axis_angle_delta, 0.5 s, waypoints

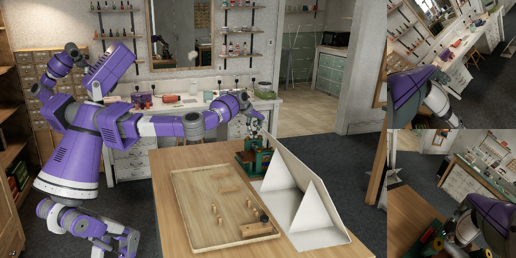R 521 -628 1018, 0 0 -100, 79 -61 0, 10, tips 8 30 123, 17 65 125, 7 45 63, -10 43 56. L 402 380 1205, 0 0 -100, -94 -34 0, 96, tips 15 12 123, 21 -106 124, 4 -106 125, -13 -107 122. Base. Camera -777 -1054 1580, 80 48 -37, 51 -86 -2

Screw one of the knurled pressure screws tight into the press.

right position: -0.2 -0.1 0.2; rotation: -0.04 0.16 -0.99 2.9; gripper: 0.0; thumb: 1.8 4.1 -2.2; index: 0.7 -4.1 -2.2; middle: 0.0 0.0 0.0; ring: 0.0 0.0 0.0
left position: 0.1 0.0 0.0
base: 0.0 0.0 0.0
